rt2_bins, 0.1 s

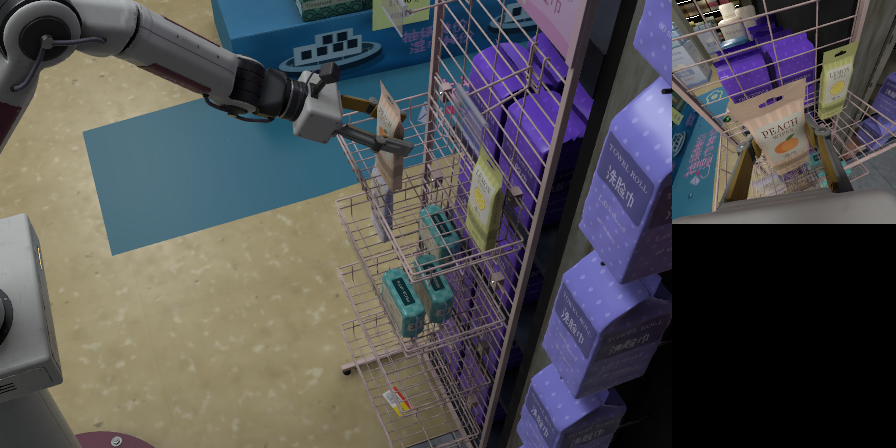R 764 43 361, 86 -21 -46, -24 -97 1, 62. Camera 353 -882 1343, 20 61 -77, 94 -34 -3

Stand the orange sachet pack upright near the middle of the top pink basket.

0 128 122 125 129 129 128 146
